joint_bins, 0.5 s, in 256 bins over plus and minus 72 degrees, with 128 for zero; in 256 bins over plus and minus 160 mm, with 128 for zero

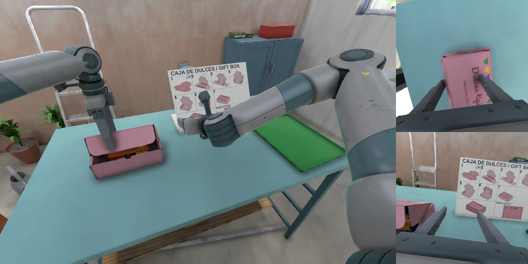R joints 108 45 -116 136 -156 82 109, 656 -205 955, 90 -2 -44, -4 -100 -4, 90. L joints 102 18 -95 72 105 -95 -37, 683 93 930, -10 0 -100, 100 0 -10, 99. Torso joints 574. Base. Head -21 37. Camera 134 -31 1314, 74 -28 -61, -35 -94 0

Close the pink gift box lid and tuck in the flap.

128 128 128 128 128 128 128 178 128 128 128 129 126 130 128 177 128 128 128 128 128 128
